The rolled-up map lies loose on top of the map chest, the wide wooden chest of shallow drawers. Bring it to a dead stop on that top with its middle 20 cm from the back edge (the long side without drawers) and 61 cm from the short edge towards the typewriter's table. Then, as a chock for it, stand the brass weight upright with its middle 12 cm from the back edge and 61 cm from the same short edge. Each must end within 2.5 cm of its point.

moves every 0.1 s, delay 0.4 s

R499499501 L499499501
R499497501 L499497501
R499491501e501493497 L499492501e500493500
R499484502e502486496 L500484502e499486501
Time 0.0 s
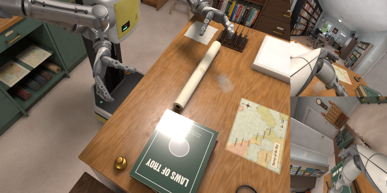C555 R477640359577512437438540432104t509490633i525612635m507613635r489613631e377597411 L578656444483530406403514522104t509510633i525388635m507387635r489387631e587698561

R499477502e502479497 L500477502e500479501
R499473502e501477500 L499473502e501475499
R500471501e500477501 L499471501e502473498
R500474501e501479499 L499474501e501476499
R499477501e501480498 L500478501e500479500
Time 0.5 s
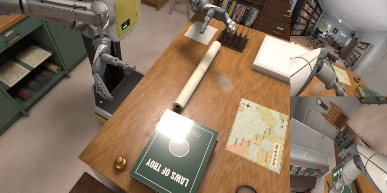C555 R477636359577513437438540432104t509490633i525612635m507613635r489613631e377594411 L578652444483530406403513522104t509510633i525388635m507387635r489387631e587694561

R499478501e501479497 L500479501e499480501
R499477502e502478497 L500477502e499479500
R499477502e502478497 L499477502e500478500
R499477502e502479497 L499477502e500478500
R499478501e502479497 L499479501e500479500
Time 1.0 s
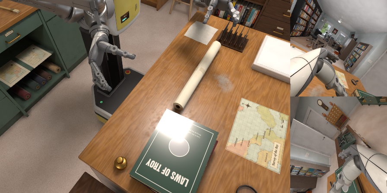C555 R477623359577513437438540432104t509490633i525612635m507613635r489613631e376583412 L578639443483530406403513522104t509510633i525388635m507387635r489387631e588682560

R500478501e502479496 L499479501e499479501
R500482501e503480494 L500482501e498482502
R499488502e503485493 L500488502e497488502
Re502493495 Le498495501
L499498501
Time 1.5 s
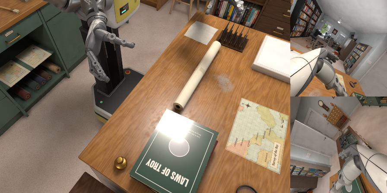C555 R477612359577513437438540432104t509490633i525612635m507613635r489613631e376571412 L578629444483530406403514522104t509510633i525388635m507387635r489387631e588670560

hold
hold
hold
L498510502502501499500t500497501i500503501m500503500r500503500
L497524501504503498500t501494501i500506501m500506500r500506500
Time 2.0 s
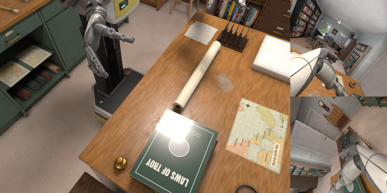C555 R477608359577513437438540432104t509490633i525612635m507613635r489613631e377565411 L578624443483530406403513522104t509510633i525388635m507387635r489387631e587665561

L497537501506505497500t501491500i500509500m500509500r500509500
L496545501507506496500t502490500i500510500m500510500r500510500
L496549501508506496500t500497500i500501500m500502500r500505500
L495551500508506496500t501480501i499510501m500507500r500504500
L495552500509507495500t500498500i500502500m500502500
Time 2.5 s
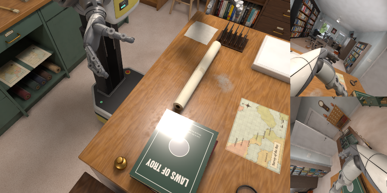C555 R477608359577513437438540432104t509490633i525612635m507613635r489613631e377565411 L577631443481534408404514525097t509505634i525393636m506392635r489391631e586666563

L495552500509507495500i500501499m500503500r500502500
L496551500509507496500t499499499i500499499m500502500
L495551500509506496500t500503499i500500499m500501500
L495549500509506496500e495507505
L496546500508506496500m500499500e496506502
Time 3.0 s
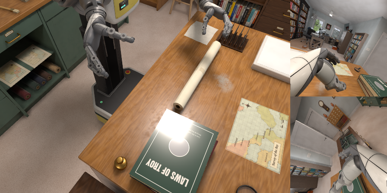C555 R477608359577513437438540432104t509490633i525612635m507613635r489613631e377565411 L575655443475547415409517537071t512489635i524404636m506401635r489400631e582672573

L496537500506505496500e498503501
L497527500505503497500e499502500
L498514501
L499505501501501500500
hold
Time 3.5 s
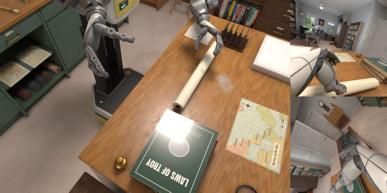C555 R477608359577513437438540432104t509490633i525612635m507613635r489613631e377565411 L572684443470562428416518551078t511496634i524402635m506402635r489400631e579675577

hold
hold
hold
L499498502
L499497502
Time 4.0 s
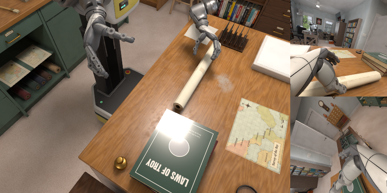C555 R477608359577513437438540432104t509490633i525612635m507613635r489613631e377565411 L572690443469565431417518553078t511496634i524402635m506401635r489400631e579676577

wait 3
L499507497
L498516493t500497500i500503500m500502500r500502500
L497525490t501494500i500507500m500505500r500505500
L497529488t501494500r500505500
L497528488501499500500t501494500i500506500m500505500r500505500
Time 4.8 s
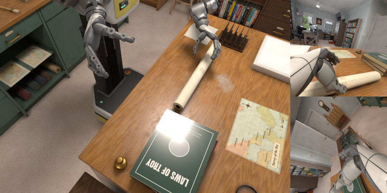C555 R477608359577513437438540432104t509490633i525612635m507613635r489613631e377565411 L572689443469565431417518553078t511496634i524402635m506401635r489400631e579675577

L498524489t501495500i500506500m500505500r500505500
L498518493t501495500i500505500m500505500r500505500
L498514495t501496500i500505500m500505500r500505500
L499512497t501496501i500505501m500505500r500505500
L499510497t501496501m500505500r500505500
